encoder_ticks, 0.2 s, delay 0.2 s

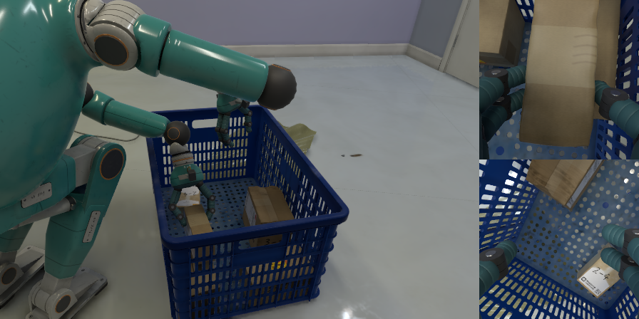R joints 66 79 -32 120 57 -96 -105, 516 -357 346, 7 -27 -96, -93 33 -17, 74, tips 0 -46 146, 12 45 147, -12 46 147. L joints 86 -18 -65 46 56 -59 24, 257 -349 209, -38 -45 -81, -70 71 -7, 49, tips 0 35 146, 12 -32 147, -12 -32 146. Torso joints 17. Camera -421 -727 882, 79 31 -53, 39 -92 6
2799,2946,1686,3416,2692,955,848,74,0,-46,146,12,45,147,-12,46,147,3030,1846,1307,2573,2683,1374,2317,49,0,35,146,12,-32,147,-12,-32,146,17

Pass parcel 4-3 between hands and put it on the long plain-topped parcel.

2799,2947,1687,3416,2692,955,848,75,0,-47,146,12,45,147,-12,46,147,3033,1838,1309,2554,2685,1380,2309,35,0,24,144,12,-24,145,-12,-24,145,17
